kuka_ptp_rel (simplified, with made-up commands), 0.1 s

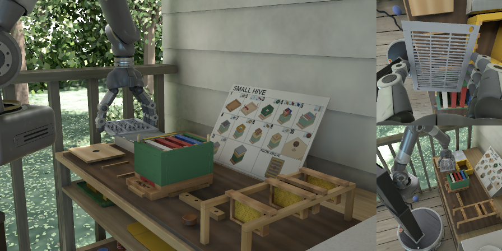R joints 28 28 24 115 -29 46 39, 539 -61 176, 1 0 -100, 72 -69 0, 141, tips 0 -84 177, 30 80 179, 0 80 179, -30 80 178. Torso joints 797. Base. Camera -542 -611 445, 93 30 -23, 30 -95 0

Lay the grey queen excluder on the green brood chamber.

PTP_REL {A1 0.28, A2 -0.92, A3 -0.92, A4 -0.26, A5 0.87, A6 1.27, A7 1.96}
GRIP(126.2)
